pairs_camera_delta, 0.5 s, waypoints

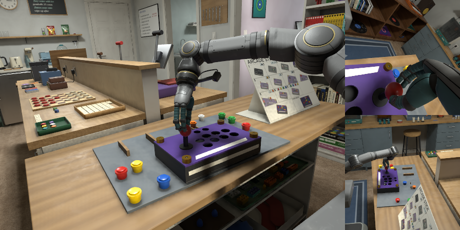R 35 29 622, 6 95 31, -45 30 -84, 25, tips 13 20 104, 20 58 105, 6 58 105. Base. Camera 358, -6 -95 -31

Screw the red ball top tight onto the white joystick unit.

position x=+1 y=+4 z=+1 rotation rx=-0.2 ry=-0.5 rz=-0.3 grip=-17 thumb thumb_x=+1 thumb_y=+14 thumb_z=-3 index index_x=-1 index_y=-5 index_z=-1 middle middle_x=-1 middle_y=-6 middle_z=-2 | base forward=+0 left=+0 turn_left=+0.0
